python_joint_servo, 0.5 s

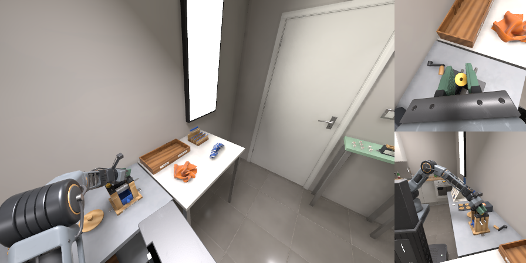R joints 101 40 91 -86 31 -69, -154 -593 195, -62 -51 -59, -63 78 -1, 24. Torso joints 577. Base. Head -130 29. Camera -118 96 772, -56 -67 -49, -77 64 0
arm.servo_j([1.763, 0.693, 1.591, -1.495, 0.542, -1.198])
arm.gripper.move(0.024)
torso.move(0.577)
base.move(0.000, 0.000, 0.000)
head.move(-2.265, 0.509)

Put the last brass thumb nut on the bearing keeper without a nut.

arm.servo_j([1.717, 0.770, 1.453, -1.282, 0.783, -1.225])
arm.gripper.move(0.000)
